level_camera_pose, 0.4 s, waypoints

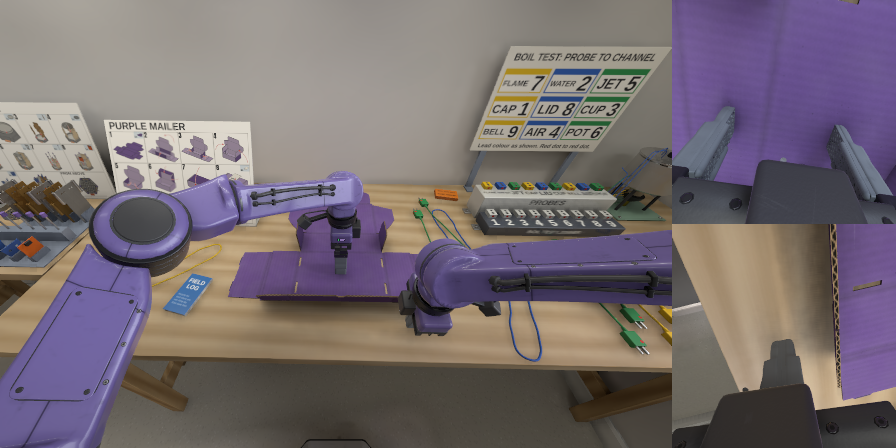R 159 484 231, 1 99 14, 2 -14 99, 0. L 13 506 427, 0 100 0, -2 0 -100, 92. Base. Head 0 43. Camera 521, 0 68 73, 100 0 0
R540621308501599514502486599000 L503627357500600500498500400092 B500500500 E500500

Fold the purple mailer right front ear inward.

R541622316501597522502478597000 L503629357500600500498500400094
